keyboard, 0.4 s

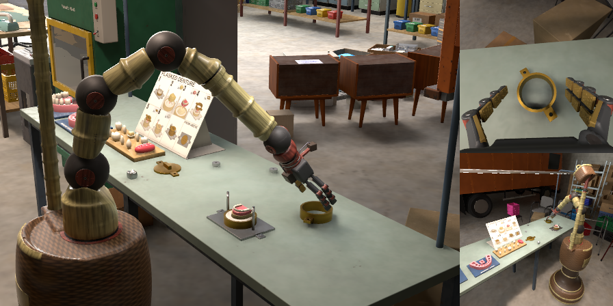R 276 858 1912, 50 81 32, 53 0 -85, 126. Base. Camera 1786, 0 35 94, 100 0 0

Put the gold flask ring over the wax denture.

> a1 f32
